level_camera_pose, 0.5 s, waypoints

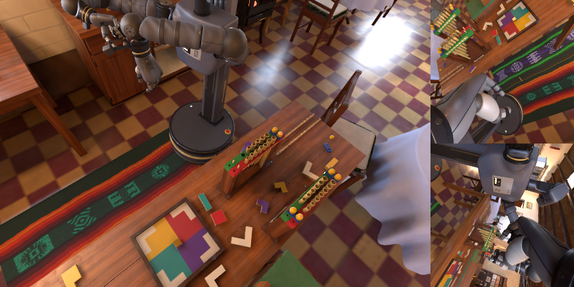R -351 609 849, 46 44 -77, 86 -2 50, 14, tips 15 27 124, 15 67 125, 6 43 74, -10 40 66, -21 39 60. L -223 638 653, -32 90 29, -66 -43 62, 17, tips 15 -25 124, 15 -69 126, 6 -43 74, -10 -40 66, -22 -39 60. Base. Camera 1730, 7 84 53, 100 -8 0
R412652462546544423586498550014t500500500i500500500m500500500r500500500l500500500 L444659413468590529434457562017t500500500i500500500m500500500r500500500l500500500 B500500500

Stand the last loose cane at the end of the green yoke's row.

Rl500499499 L445659413468590529435457562017 B501500385
